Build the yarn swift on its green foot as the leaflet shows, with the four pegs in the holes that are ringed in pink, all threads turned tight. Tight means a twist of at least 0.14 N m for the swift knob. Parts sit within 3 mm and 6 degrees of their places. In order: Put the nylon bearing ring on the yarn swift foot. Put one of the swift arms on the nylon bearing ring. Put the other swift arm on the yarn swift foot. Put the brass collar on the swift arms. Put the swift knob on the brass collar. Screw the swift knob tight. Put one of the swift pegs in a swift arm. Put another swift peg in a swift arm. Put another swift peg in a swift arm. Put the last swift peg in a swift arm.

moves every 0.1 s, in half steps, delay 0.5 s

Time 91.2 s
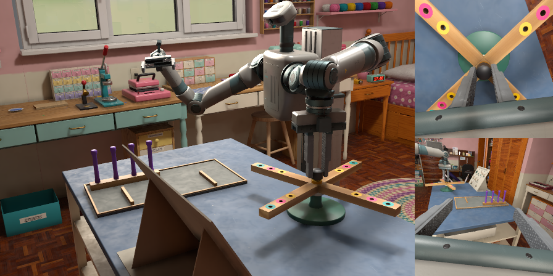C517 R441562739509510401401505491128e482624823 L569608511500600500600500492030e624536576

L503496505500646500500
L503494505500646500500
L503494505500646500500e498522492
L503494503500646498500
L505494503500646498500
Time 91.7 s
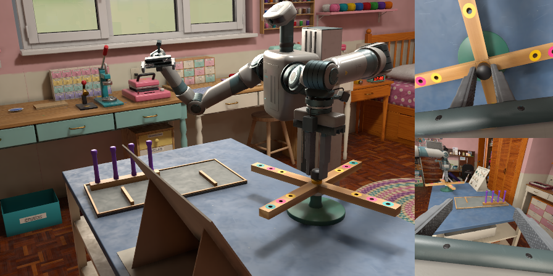C517 R441562739509510401401505491128e482624823 L568608511500600500544500410030e626542575

L505494503500646500500
L505494503500646500500e497514495
L505494503500646500500
L503494503500646500500
L503494503500646500500
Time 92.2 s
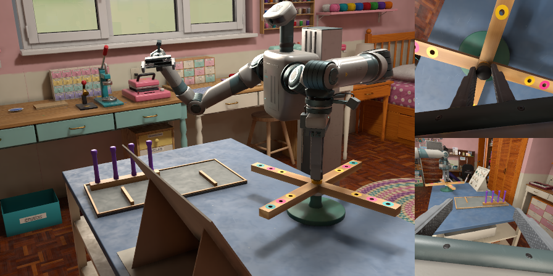C517 R441562739509510401401505491128e482624823 L568608511500600500445500416030e626546574

L503494503500640500500
L502494501500602500500
hold
hold
hold
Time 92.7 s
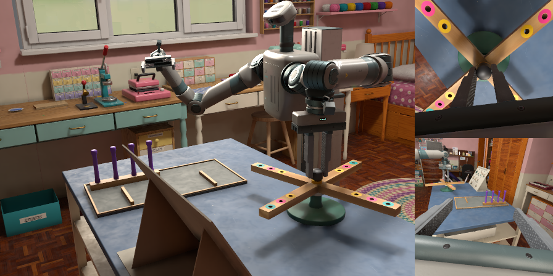C517 R441562739509510401401505491128e482624823 L569608511500600500400500504030e627549573

hold
hold
L502496501498500500510
L502496501498492500500
L503498503500454500500
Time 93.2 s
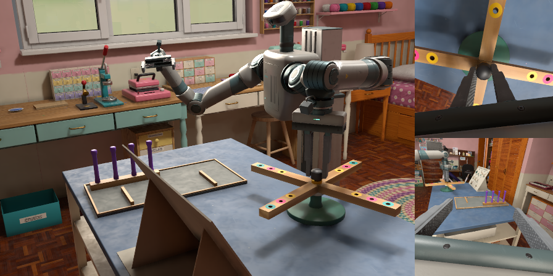C517 R441562739509510401401505491128e482624823 L569608511500600500412500547030e626550573

L501500504500410500500e494492500
L501498504500374500500
L501496504500360500500
L501496504500354500500
L502498501500354500500
L502498501500354500500e494486501
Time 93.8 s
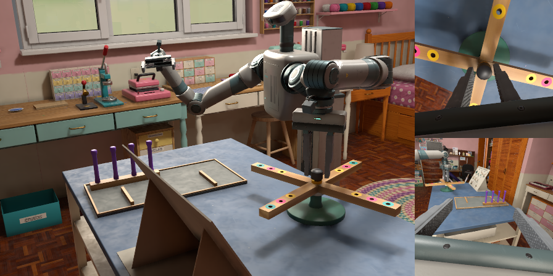C517 R441562739509510401401505491128e482624823 L569608511500600500404500528040e627550573

L502498501500354500500
L501496504500354500500
L501496504500354500500
L501498504500354500500e495484503
L502498501500354500500
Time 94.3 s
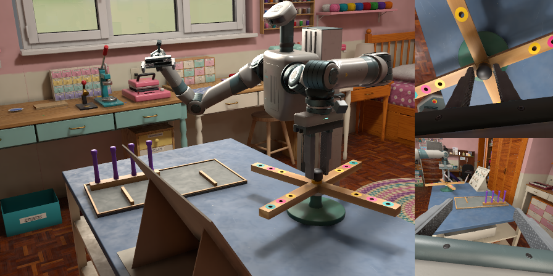C517 R441562739509510401401505491128e482624823 L569608511500600500425500434040e626547573

L502498501500354500500
L503496503500354500500e491476504
L501496504498354500500
L501496504500354500500
L500496502500354500500
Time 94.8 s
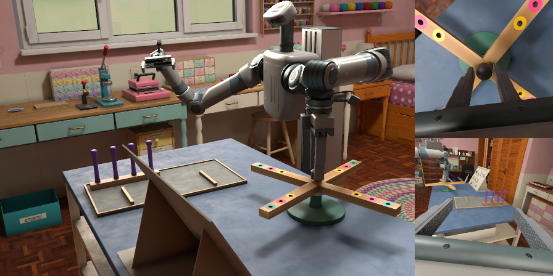C517 R441562739509510401401505491128e482623823 L569608511500600500518500402040e626543574

L502498501500354500500e487474507
L502498501500354500500
L503496503498354500500
L501496504498354500500e484466508
L501496504498354500500
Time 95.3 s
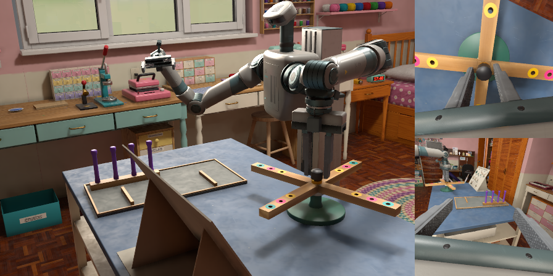C517 R441562739509510401401505491128e482624823 L569608511500600500594500465040e624538575

L500496502500354502500
L500498502500354502500e476466510
L502496501499354502500
L502496501500354500500
L503496503500354500500
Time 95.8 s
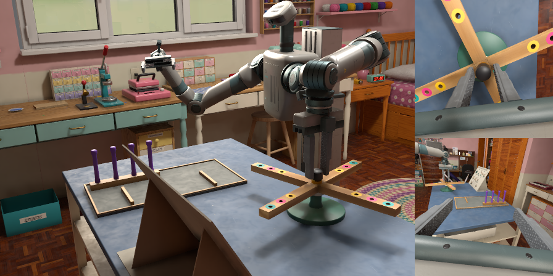C517 R441562739509510401401505491128e482623823 L569608511501600500578500563040e622531577

L500498502500360500500e464464511
L500496502498400500500
L500496502498444500500
hold
hold
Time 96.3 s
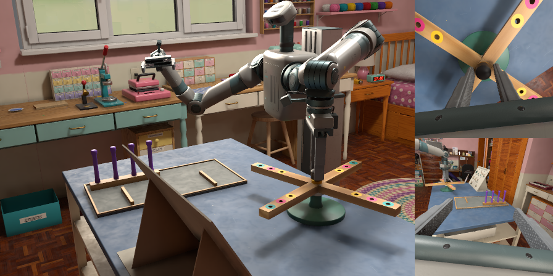C517 R441562739509510401401505491128e482624823 L569608511500600500486500599040e617525579

hold
hold
L503498503500500500460
hold
hold
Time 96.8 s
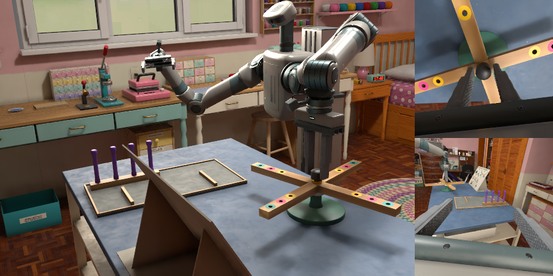C517 R441562739509510401401505491128e482623823 L569608511500600500445500583040e614520581

hold
L501498504500526500500
L501498504500570500500
L501498504500610500500
L501498504500634500500e525540485
L501498504500644500500
L501498504500646500500
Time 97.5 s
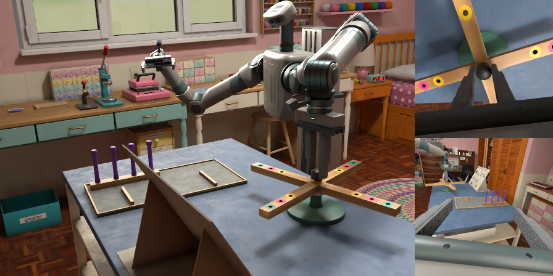C517 R441562739509510401401505491128e482623823 L569608511500600500445500583030e614520581

L501498504500648500500e517540485
L501498504500648500500
L501498504500648500500
L501496504500648500500
L501496504500646500500e510534489
